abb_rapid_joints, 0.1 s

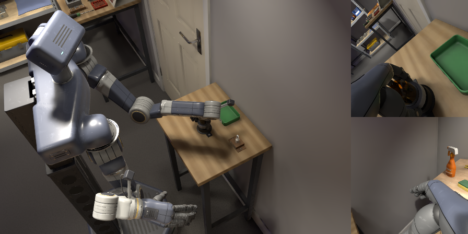R joints 84 13 21 135 71 -115 16, 246 -413 250, 66 33 -68, 56 -81 15, 96, tips 15 -12 123, 21 106 124, 4 106 125, -13 107 122, -28 104 102. L joints -42 55 12 41 -42 -116 119, 511 -1 48, 0 0 -100, 6 -100 0, 50, tips 15 -14 124, 22 -80 125, 3 -79 125, -12 -72 122, -28 -74 109. Torso joints 629. Base. Camera 171 -856 1197, 15 63 -76, 93 -35 -10
T_ROB_R: MoveAbsJ [84.1,12.6,20.9,135.0,71.4,-115.5,16.1], vmax, fine, tool0;
T_ROB_R: g_MoveTo 96.0;
T_ROB_R: Set_thumb [14.9,-12.0,123.1];
T_ROB_R: Set_index [21.1,105.6,124.2];
T_ROB_R: Set_middle [3.9,106.3,125.3];
T_ROB_R: Set_ring [-12.5,106.7,121.6];
T_ROB_R: Set_little [-28.2,104.4,102.2];
T_ROB_L: MoveAbsJ [-42.0,54.8,12.1,40.9,-42.0,-115.7,119.0], vmax, fine, tool0;
T_ROB_L: g_MoveTo 49.7;
T_ROB_L: Set_thumb [15.5,-14.5,124.4];
T_ROB_L: Set_index [21.7,-79.6,125.4];
T_ROB_L: Set_middle [3.4,-78.8,125.4];
T_ROB_L: Set_ring [-12.5,-72.1,121.8];
T_ROB_L: Set_little [-27.8,-74.1,109.2];
Set_torso [629.4];
Set_base [0.0,0.0,0.0];

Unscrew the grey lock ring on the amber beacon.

T_ROB_R: MoveAbsJ [84.2,12.7,21.0,135.0,71.6,-115.6,16.0], vmax, fine, tool0;
T_ROB_L: MoveAbsJ [-42.0,54.7,12.0,41.1,-42.0,-115.7,118.8], vmax, fine, tool0;
T_ROB_L: g_MoveTo 35.3;
T_ROB_L: Set_thumb [16.2,-30.4,121.4];
T_ROB_L: Set_index [20.4,-70.1,123.9];
T_ROB_L: Set_middle [4.2,-72.7,123.9];
T_ROB_L: Set_little [-27.8,-74.0,109.2];
Set_base [-0.1,0.0,0.0];
